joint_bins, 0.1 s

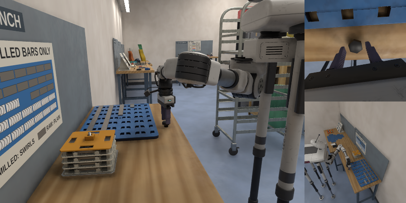R joints -57 105 88 134 78 80 -101, 576 -67 38, -1 -1 -100, 42 -91 1, 52. Torso joints 577. Base. Camera 462 926 377, 17 -95 -24, -99 -17 -3

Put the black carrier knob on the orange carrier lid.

128 128 129 128 129 127 128 121 128 128 128 128
